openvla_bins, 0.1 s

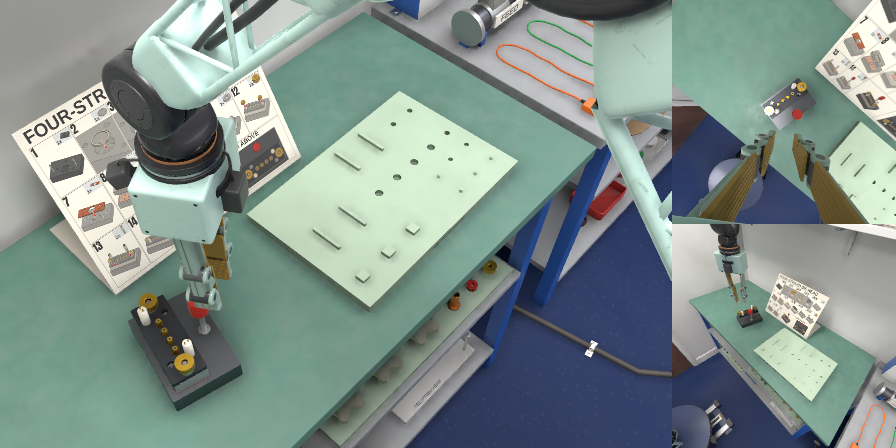R -159 72 966, 0 61 79, 19 -78 60, 36. Camera 1041, 0 -61 -79

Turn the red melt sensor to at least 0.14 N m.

done
